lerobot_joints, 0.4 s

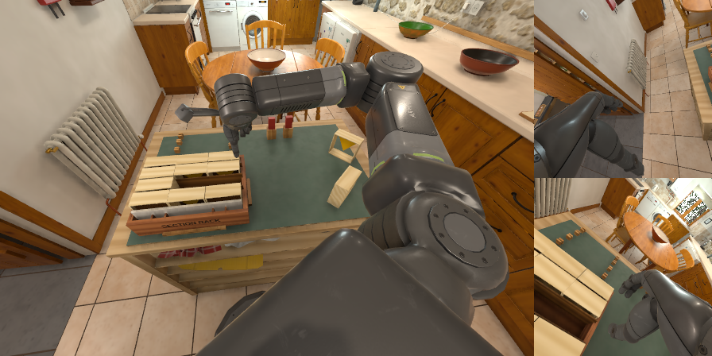R joints 99 54 -95 123 57 -92 95, 453 -238 231, 2 0 -100, 89 -45 2, 55, tips 15 12 125, 23 81 126, 7 81 125, -10 40 66, -21 39 60. L joints -14 129 36 75 119 -77 9, 459 429 530, 0 -1 -100, -100 0 0, 96, tips 15 12 123, 21 -106 124, 4 -106 125, -13 -107 122, -28 -104 102. Torso joints 364. Base. Head -38 50. Camera 54 -46 602, 50 -39 -77, -61 -79 0
{"right_j1.pos": 99.1, "right_j2.pos": 54.4, "right_j3.pos": -94.7, "right_j4.pos": 122.7, "right_j5.pos": 57.4, "right_j6.pos": -92.1, "right_j7.pos": 94.8, "right_grip.pos": 57, "right_thumb_x.pos": 14.9, "right_thumb_y.pos": 11.8, "right_thumb_z.pos": 124.5, "right_index_x.pos": 23.3, "right_index_y.pos": 81.2, "right_index_z.pos": 125.6, "right_middle_x.pos": 6.6, "right_middle_y.pos": 81.4, "right_middle_z.pos": 125.4, "right_ring_x.pos": -9.6, "right_ring_y.pos": 40.2, "right_ring_z.pos": 65.6, "right_little_x.pos": -21.1, "right_little_y.pos": 39.1, "right_little_z.pos": 59.7, "left_j1.pos": -14.3, "left_j2.pos": 128.5, "left_j3.pos": 36.0, "left_j4.pos": 74.7, "left_j5.pos": 118.8, "left_j6.pos": -76.5, "left_j7.pos": 8.8, "left_grip.pos": 100, "left_thumb_x.pos": 15.0, "left_thumb_y.pos": 12.0, "left_thumb_z.pos": 123.1, "left_index_x.pos": 21.1, "left_index_y.pos": -105.7, "left_index_z.pos": 124.2, "left_middle_x.pos": 4.0, "left_middle_y.pos": -106.2, "left_middle_z.pos": 125.3, "left_ring_x.pos": -12.6, "left_ring_y.pos": -106.9, "left_ring_z.pos": 121.5, "left_little_x.pos": -28.1, "left_little_y.pos": -104.4, "left_little_z.pos": 102.2, "t1.pos": 364.2, "forward.pos": 0.0, "left.pos": 0.0, "turn_left.pos": 0.0, "pan.pos": -37.8, "tilt.pos": 50.2}

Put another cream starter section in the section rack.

{"right_j1.pos": 102.5, "right_j2.pos": 82.4, "right_j3.pos": -96.4, "right_j4.pos": 134.9, "right_j5.pos": 58.6, "right_j6.pos": -81.5, "right_j7.pos": 74.5, "right_grip.pos": 57, "right_thumb_x.pos": 15.0, "right_thumb_y.pos": 11.9, "right_thumb_z.pos": 124.5, "right_index_x.pos": 23.3, "right_index_y.pos": 81.4, "right_index_z.pos": 125.6, "right_middle_x.pos": 6.5, "right_middle_y.pos": 81.5, "right_middle_z.pos": 125.3, "right_ring_x.pos": -9.6, "right_ring_y.pos": 40.2, "right_ring_z.pos": 65.8, "right_little_x.pos": -20.6, "right_little_y.pos": 38.5, "right_little_z.pos": 58.7, "left_j1.pos": -14.3, "left_j2.pos": 128.6, "left_j3.pos": 36.0, "left_j4.pos": 74.7, "left_j5.pos": 118.8, "left_j6.pos": -76.6, "left_j7.pos": 8.8, "left_grip.pos": 100, "left_thumb_x.pos": 15.0, "left_thumb_y.pos": 12.0, "left_thumb_z.pos": 123.1, "left_index_x.pos": 21.1, "left_index_y.pos": -105.7, "left_index_z.pos": 124.2, "left_middle_x.pos": 4.0, "left_middle_y.pos": -106.2, "left_middle_z.pos": 125.3, "left_ring_x.pos": -12.6, "left_ring_y.pos": -106.9, "left_ring_z.pos": 121.5, "left_little_x.pos": -28.2, "left_little_y.pos": -104.4, "left_little_z.pos": 102.2, "t1.pos": 363.8, "forward.pos": 0.1, "left.pos": 0.0, "turn_left.pos": 0.0, "pan.pos": -37.9, "tilt.pos": 50.1}
